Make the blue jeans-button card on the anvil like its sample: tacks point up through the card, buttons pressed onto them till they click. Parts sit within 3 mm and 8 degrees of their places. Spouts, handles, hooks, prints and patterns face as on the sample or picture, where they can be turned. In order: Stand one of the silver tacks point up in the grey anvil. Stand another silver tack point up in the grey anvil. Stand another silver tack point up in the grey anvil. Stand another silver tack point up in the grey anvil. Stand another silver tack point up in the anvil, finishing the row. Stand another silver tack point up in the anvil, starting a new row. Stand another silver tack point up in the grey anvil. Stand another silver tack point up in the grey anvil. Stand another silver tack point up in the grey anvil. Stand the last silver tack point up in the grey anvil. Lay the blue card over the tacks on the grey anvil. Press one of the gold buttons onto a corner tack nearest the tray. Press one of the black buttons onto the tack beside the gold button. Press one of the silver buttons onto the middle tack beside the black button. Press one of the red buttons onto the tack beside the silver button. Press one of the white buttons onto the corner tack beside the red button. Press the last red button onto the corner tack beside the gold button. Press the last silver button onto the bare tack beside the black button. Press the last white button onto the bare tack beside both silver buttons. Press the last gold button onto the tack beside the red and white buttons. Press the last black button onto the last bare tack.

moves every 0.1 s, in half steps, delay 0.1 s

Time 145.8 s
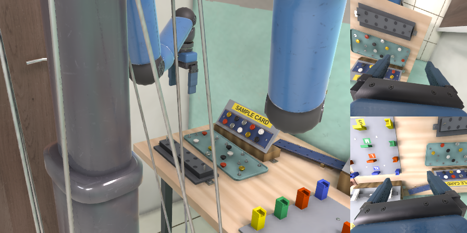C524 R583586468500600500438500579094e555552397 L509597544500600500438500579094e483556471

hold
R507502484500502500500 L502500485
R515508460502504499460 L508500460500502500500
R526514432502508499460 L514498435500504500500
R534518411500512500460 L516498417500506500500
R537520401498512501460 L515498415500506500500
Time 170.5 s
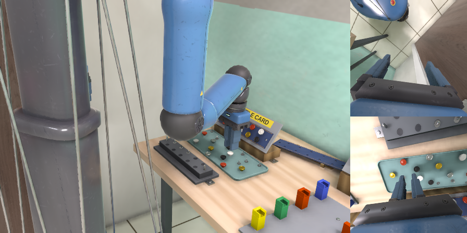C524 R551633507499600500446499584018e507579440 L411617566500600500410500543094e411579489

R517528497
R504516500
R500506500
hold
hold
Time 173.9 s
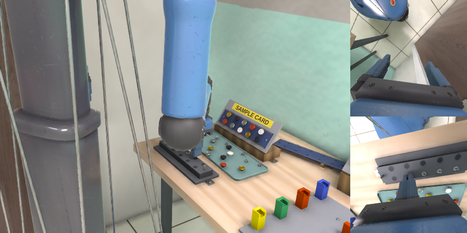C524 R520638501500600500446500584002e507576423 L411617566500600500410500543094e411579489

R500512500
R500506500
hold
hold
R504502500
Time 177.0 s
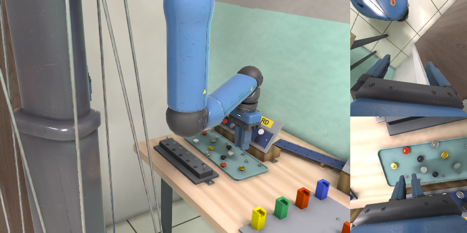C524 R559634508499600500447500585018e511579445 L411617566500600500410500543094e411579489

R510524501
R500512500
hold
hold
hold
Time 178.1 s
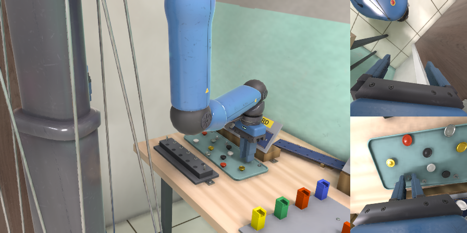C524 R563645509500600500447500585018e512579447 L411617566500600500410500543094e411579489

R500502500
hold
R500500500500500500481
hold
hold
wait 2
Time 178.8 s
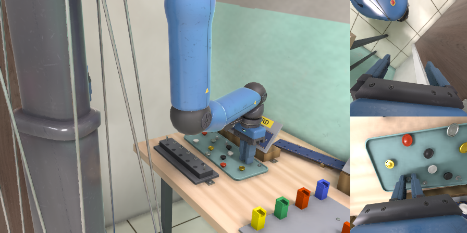C524 R563646509500600500447500585010e512579447 L411617566500600500410500543094e411579489

hold
hold
hold
R497472499
R490444495
R462436484
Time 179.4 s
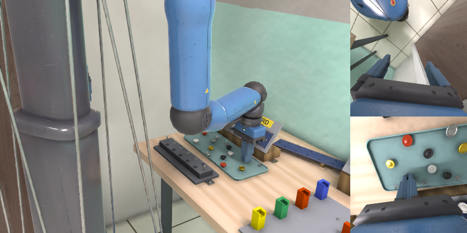C524 R562644509500600500447500585002e512579447 L411617566500600500410500543094e411579489

R432442470
R412462461
R402482457
R400498457
R405510458
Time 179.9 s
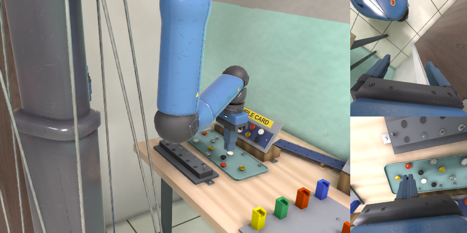C524 R544631501501600500447500585002e503578432 L411617566500600500410500543094e411579489

R424522465
R445532476
R470532486
R490526495
R498520501
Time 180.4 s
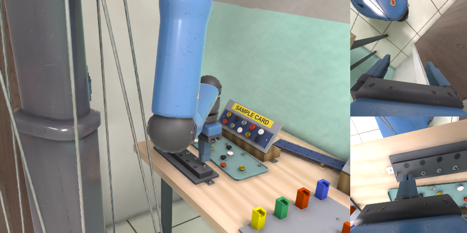C524 R526637493500600500447500585002e502574417 L411617566500600500410500543094e411579489

R500514500
R500506500
hold
hold
hold
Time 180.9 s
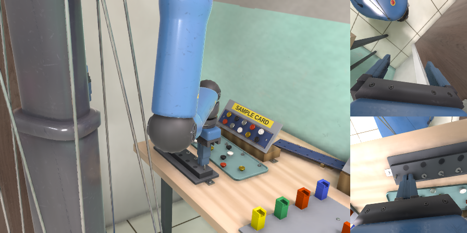C524 R526640493500600500447500585002e502574417 L411617566500600500410500543094e411579489

R498504497
R499502494
R501502497
R504500502
R502500503
R498500504
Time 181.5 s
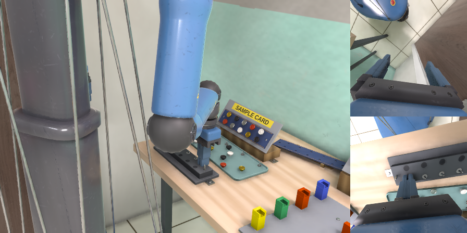C524 R526640492500600500447500585002e502574417 L411617566500600500410500543094e411579489

R499500503
R500502500
R502502499
hold
hold
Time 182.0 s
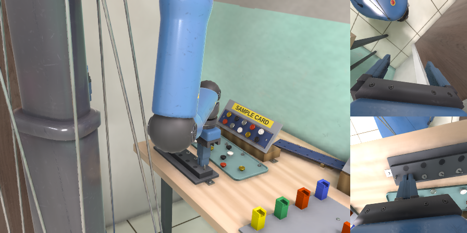C524 R526640493500600500447500585002e502574417 L411617566500600500410500543094e411579489

hold
R502502499500500500511
hold
hold
hold
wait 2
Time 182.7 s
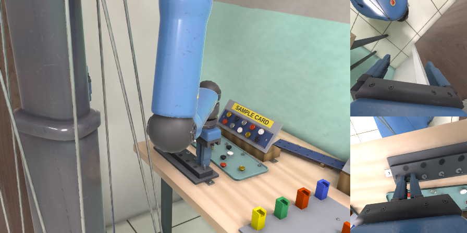C524 R526640493500600500447500585013e502574417 L411617566500600500410500543094e411579489

R500498500
R503478505
R507458519500500500505
R514458548
R520470577
R527482592
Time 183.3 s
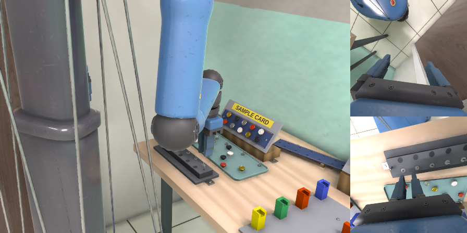C524 R528633500500600500447500585018e503576421 L411616566500600500410500543094e411579489

R529492595
R529498595
R527500596
R526498595
R528500593
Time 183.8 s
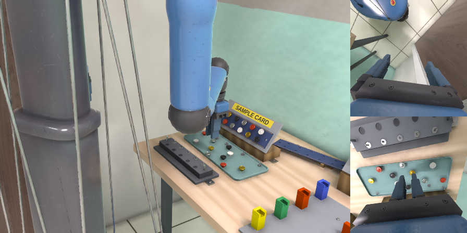C524 R536631527500600500447500585018e512579448 L411617566500600500410500543094e411579489

R527506592
R525514586
R520524566
R512530542
R506528520
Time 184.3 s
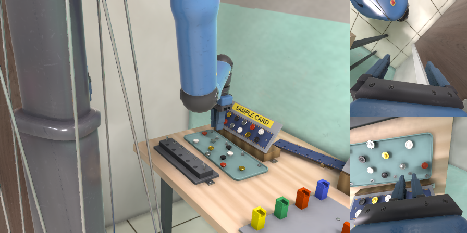C524 R542636549500600499447500585018e519575471 L411617566500600500410500543094e411579489

R500520504
R500510500
hold
hold
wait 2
R500518496
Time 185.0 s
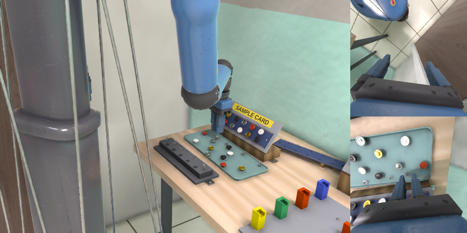C524 R542640551500600500447500585018e519574474 L411617566500600500410500543094e411579489

R501534494
R501530494
R502518496
R501510497
hold
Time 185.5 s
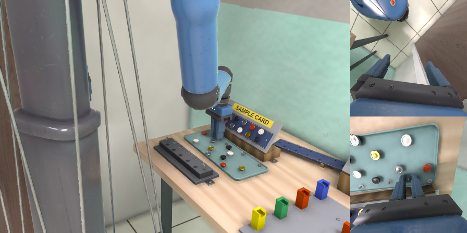C524 R543646549500600500447500585018e520574474 L411617566500600500410500543094e411579489

hold
R500498500500500500481
hold
hold
R500500500
hold
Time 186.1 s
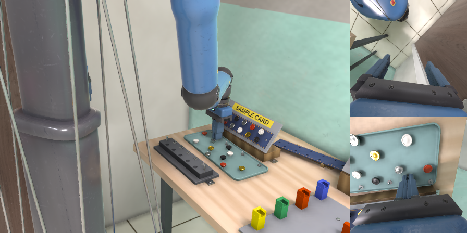C524 R543646549500600500447500585003e520574474 L411617566500600500410500543094e411579489

hold
R497472499
R490444495
R464436480
R436444462
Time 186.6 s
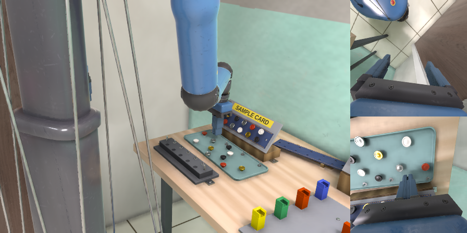C524 R542640549500600500447500585002e519574472 L411617566500600500410500543094e411579489

R416462453
R406482448
R402496446
R402500446
R405506446
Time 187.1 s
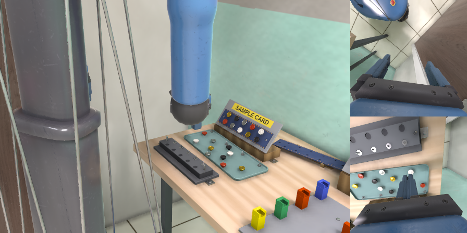C524 R519631537501600500447500585002e512578457 L411617566500600500410500543094e411579489

R410512450
R425520460
R446530470
R471532483
R491526494
